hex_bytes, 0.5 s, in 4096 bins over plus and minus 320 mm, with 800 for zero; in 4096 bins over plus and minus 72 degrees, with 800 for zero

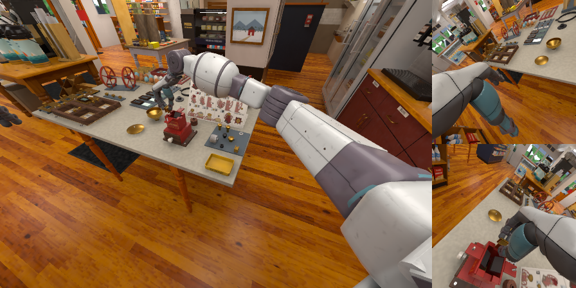R -261 388 690, 0 100 0, -92 0 38, 15, tips 21 39 153, 33 75 154, 8 74 154. L -601 258 310, -1 100 1, 53 1 -85, 119, tips 22 14 151, 34 -130 154, 9 -130 154. Base. Head -22 44. Camera 593, 0 69 72, 100 0 0

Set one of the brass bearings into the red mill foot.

8017FC82F82B81D7F2FE5800800800800800800800800800800800800800800800000800800800800800800800800800800800800800800
